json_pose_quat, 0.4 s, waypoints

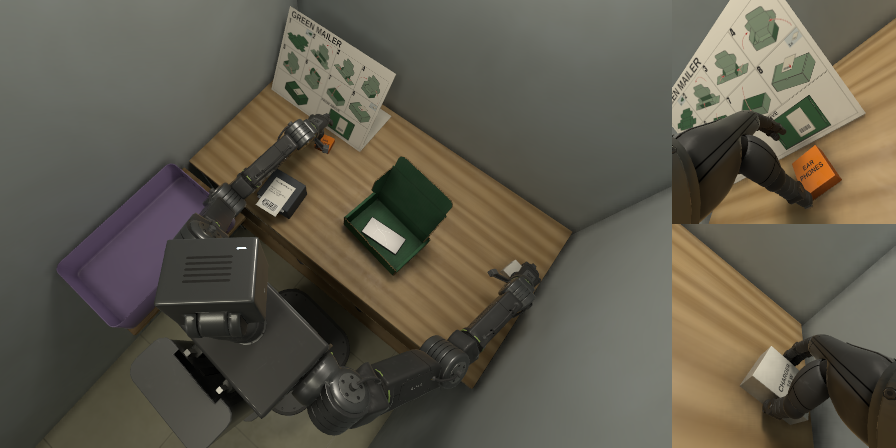R 693 -397 40, 14 -2 -99, 98 -13 14, 50, tips 13 9 105, 19 72 106, 5 72 105, -8 33 51, -18 33 46. L 604 368 99, 13 4 -99, -94 -31 -14, 79, tips 12 7 104, 20 -85 105, 5 -85 106, -8 -33 56, -18 -33 50. Base. Camera 131 -141 1223, 23 22 -95, 70 -72 1
{"right": {"position": [0.693, -0.397, 0.040], "rotation": [0.052, 0.751, 0.657, 0.046], "gripper": 0.050, "thumb": [0.013, 0.009, 0.105], "index": [0.019, 0.072, 0.106], "middle": [0.005, 0.072, 0.105], "ring": [-0.008, 0.033, 0.051], "little": [-0.018, 0.033, 0.046]}, "left": {"position": [0.604, 0.368, 0.099], "rotation": [0.056, -0.808, 0.585, -0.040], "gripper": 0.079, "thumb": [0.012, 0.007, 0.104], "index": [0.020, -0.085, 0.105], "middle": [0.005, -0.085, 0.106], "ring": [-0.008, -0.033, 0.056], "little": [-0.018, -0.033, 0.050]}, "base": [0.000, 0.000, 0.000]}

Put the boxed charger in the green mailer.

{"right": {"position": [0.693, -0.396, 0.040], "rotation": [0.052, 0.751, 0.656, 0.045], "gripper": 0.035, "thumb": [0.014, 0.034, 0.100], "index": [0.019, 0.059, 0.105], "middle": [0.005, 0.059, 0.102], "ring": [-0.008, 0.033, 0.048], "little": [-0.018, 0.034, 0.043]}, "left": {"thumb": [0.012, 0.007, 0.105], "ring": [-0.008, -0.034, 0.055]}}
